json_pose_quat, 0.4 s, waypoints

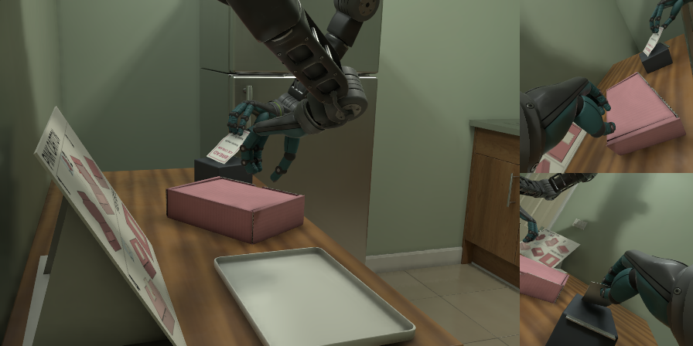R 196 -226 146, 21 72 -66, 34 58 74, 0, tips 15 42 123, 21 52 125, 4 56 124, -12 58 121. L -25 120 136, 29 -4 -96, -95 14 -29, 25, tips 15 -27 124, 21 -67 125, 4 -67 125, -12 -68 121. Base. Camera -417 1053 365, 39 -89 -23, -91 -40 2
{"right": {"position": [0.196, -0.226, 0.146], "rotation": [0.025, 0.201, 0.889, 0.410], "gripper": 0.000, "thumb": [0.015, 0.042, 0.123], "index": [0.021, 0.052, 0.125], "middle": [0.004, 0.056, 0.124], "ring": [-0.012, 0.058, 0.121]}, "left": {"position": [-0.025, 0.120, 0.136], "rotation": [0.095, -0.646, 0.749, -0.112], "gripper": 0.025, "thumb": [0.015, -0.027, 0.124], "index": [0.021, -0.067, 0.125], "middle": [0.004, -0.067, 0.125], "ring": [-0.012, -0.068, 0.121]}, "base": [0.000, 0.000, 0.000]}

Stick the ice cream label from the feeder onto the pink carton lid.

{"right": {"position": [0.181, -0.182, 0.186], "rotation": [0.018, 0.185, 0.893, 0.410], "thumb": [0.017, 0.056, 0.118], "index": [0.020, 0.040, 0.121], "middle": [0.005, 0.051, 0.123], "ring": [-0.012, 0.055, 0.120]}}
